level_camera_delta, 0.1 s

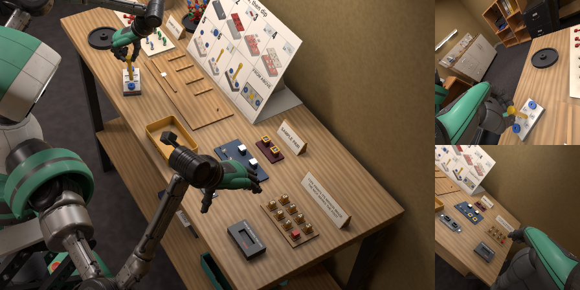R 32 1030 770, 0 100 0, 79 0 61, 96, tips 15 -12 123, 21 106 124, 4 106 125, -13 107 122, -28 104 102. L -265 1176 1413, -1 100 1, 97 1 -23, 14, tips 14 -31 124, 24 -61 126, 6 -58 124, -10 -40 64, -21 -39 57. Base. Camera 1292, 1 75 67, 100 -1 0

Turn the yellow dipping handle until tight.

R500500500 L499503500500500500486t502486496i498510497m500503499r500500497l501499498 B500500500
